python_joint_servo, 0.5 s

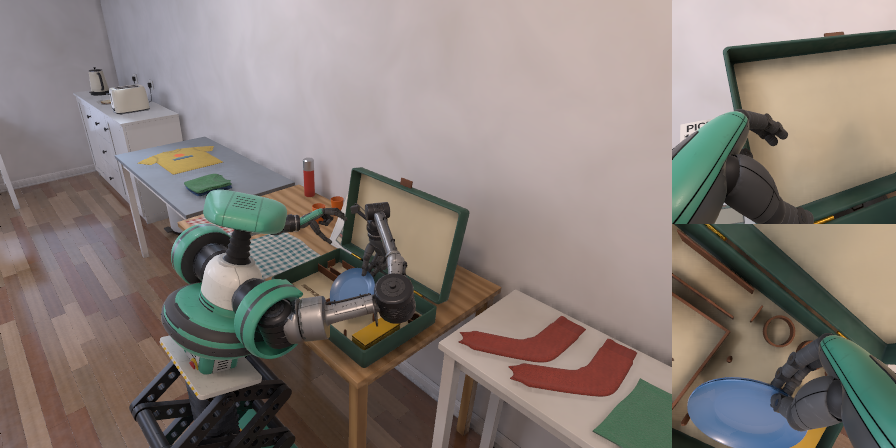R joints 122 41 -84 98 101 -102 59, 492 -116 157, -57 1 -82, 82 0 -57, 1, tips 15 40 123, 23 55 125, 6 56 123, -10 43 56, -22 42 51. L joints 36 62 -16 133 30 -30 65, 573 132 185, 57 -60 -57, -71 0 -71, 84, tips 15 3 124, 24 -96 125, 6 -96 125, -10 -40 66, -21 -39 59. Torso joints 115. Base. Camera -347 -995 973, 56 69 -47, 77 -64 -1
right.servo_j([2.125, 0.719, -1.464, 1.717, 1.760, -1.774, 1.038])
right.gripper.move(0.001)
right.move_thumb(0.015, 0.040, 0.123)
right.move_index(0.023, 0.055, 0.125)
right.move_middle(0.006, 0.056, 0.123)
right.move_ring(-0.010, 0.043, 0.056)
right.move_little(-0.022, 0.042, 0.051)
left.servo_j([0.632, 1.079, -0.279, 2.329, 0.516, -0.524, 1.130])
left.gripper.move(0.084)
left.move_thumb(0.015, 0.003, 0.124)
left.move_index(0.024, -0.096, 0.125)
left.move_middle(0.006, -0.096, 0.125)
left.move_ring(-0.010, -0.040, 0.066)
left.move_little(-0.021, -0.039, 0.059)
torso.move(0.115)
base.move(0.000, 0.000, 0.000)

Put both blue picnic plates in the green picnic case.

right.servo_j([2.047, 0.756, -1.495, 1.819, 1.696, -1.707, 1.085])
right.gripper.move(0.000)
right.move_thumb(0.019, 0.065, 0.111)
right.move_index(0.021, 0.045, 0.121)
right.move_middle(0.005, 0.046, 0.119)
right.move_little(-0.021, 0.041, 0.052)
left.move_ring(-0.010, -0.041, 0.066)
